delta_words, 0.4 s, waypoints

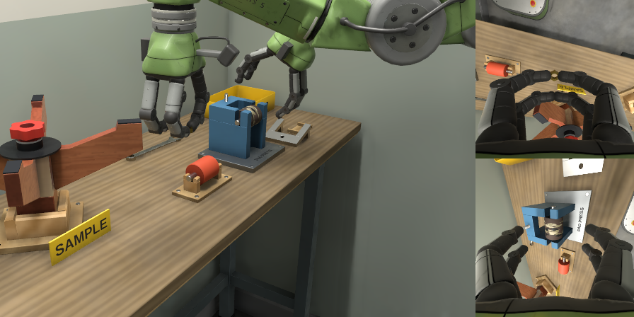R 65 296 1041, -43 87 25, 75 50 -44, 97, tips 18 -57 147, 18 56 147, -18 56 147, -18 -57 147. L -82 265 703, 0 100 0, -34 0 -94, 8, tips 18 11 131, 18 -13 130, -18 -6 130, -18 6 129. Base. Camera 447, 1 39 92, 100 -3 0

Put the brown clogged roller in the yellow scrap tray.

R left 7 down 9 away 3 close 22t500512500i500488500m500489500r500512500 L right 0 close 8t500494497i500509496m500506497r500494497 B500500500
